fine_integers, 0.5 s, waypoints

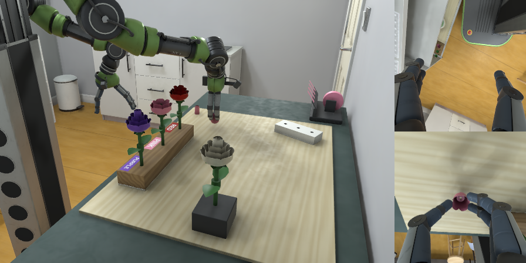R 532 83 901, 0 0 -100, -17 -98 0, 26, tips 0 -23 146, 12 20 147, -12 21 147. L 142 221 868, 15 0 -99, -99 0 -15, 126, tips 0 75 145, 12 -74 147, -12 -74 147. Base. Camera 481 -947 1308, -1 91 -42, 100 1 0
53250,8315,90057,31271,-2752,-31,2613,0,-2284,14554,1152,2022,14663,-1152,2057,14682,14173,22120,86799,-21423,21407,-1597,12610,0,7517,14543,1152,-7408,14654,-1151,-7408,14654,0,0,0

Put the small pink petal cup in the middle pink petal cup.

48869,-5611,103900,30135,-8808,40,1135,0,-1784,14454,1151,1742,14576,-1152,1696,14591,14136,22080,86816,-21416,21399,-1608,12610,0,7519,14542,1152,-7410,14652,-1151,-7410,14652,-2,-6,-1
